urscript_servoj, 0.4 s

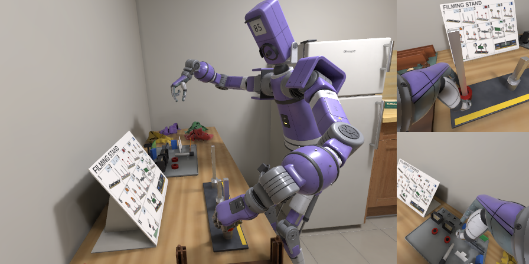R joints 116 71 -69 103 -94 74 -141, 527 -289 1162, 0 26 -97, 100 0 0, 11, tips 15 28 124, 15 65 125, 6 43 74, -10 41 65. L joints 55 54 -22 58 97 -62 -27, 538 416 855, -7 -43 -90, -98 17 0, 21, tips 16 -22 124, 15 -72 125, 6 -44 64, -10 -42 57. Torso joints 451. Base. Camera 737 929 1283, -24 -94 -25, -96 26 -6
servoj([2.0306, 1.2324, -1.2019, 1.8036, -1.6345, 1.2979, -2.4669]) # right
rq_move(225) # right
set_thumb([0.015, 0.028, 0.124]) # right
set_index([0.015, 0.065, 0.125]) # right
set_middle([0.006, 0.043, 0.074]) # right
set_ring([-0.010, 0.041, 0.065]) # right
servoj([0.9525, 0.9426, -0.3889, 1.0142, 1.6894, -1.0765, -0.4748]) # left
rq_move(199) # left
set_thumb([0.016, -0.022, 0.124]) # left
set_index([0.015, -0.072, 0.125]) # left
set_middle([0.006, -0.044, 0.064]) # left
set_ring([-0.010, -0.042, 0.057]) # left
set_torso([0.451])
set_base([0.000, 0.000, 0.0000])

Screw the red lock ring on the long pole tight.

servoj([2.0313, 1.2346, -1.2011, 1.8079, -1.6335, 1.2985, -2.4647]) # right
set_index([0.016, 0.065, 0.125]) # right
set_ring([-0.010, 0.041, 0.066]) # right
servoj([1.0608, 0.8895, -0.4075, 0.8630, 1.6881, -1.2098, -0.6464]) # left
rq_move(186) # left
set_thumb([0.016, -0.018, 0.125]) # left
set_index([0.015, -0.076, 0.126]) # left
set_base([0.000, 0.000, 0.0001])
